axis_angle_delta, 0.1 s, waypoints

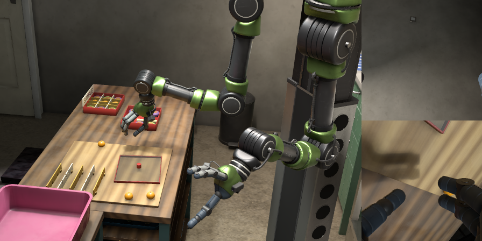R 439 -445 83, 49 -8 -87, 86 22 47, 37, tips 0 -27 146, 12 26 147, -12 26 147. L 531 384 334, 94 34 0, 0 0 -100, 126, tips 0 75 145, 12 -74 147, -12 -74 147. Base. Camera 945 1251 1023, -35 -82 -45, -92 38 3

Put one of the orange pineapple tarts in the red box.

right position: 4.2 6.8 0.1; rotation: 0.32 -0.24 -0.92 22.1; gripper: 3.6; thumb: 0.0 0.0 0.0; index: 0.0 0.0 0.0; middle: 0.0 0.0 0.0
left position: 0.0 -0.1 0.0; rotation: 0.53 0.67 -0.53 0.5; index: 0.0 0.0 0.0; middle: 0.0 0.0 0.0
base: 0.0 0.0 0.0
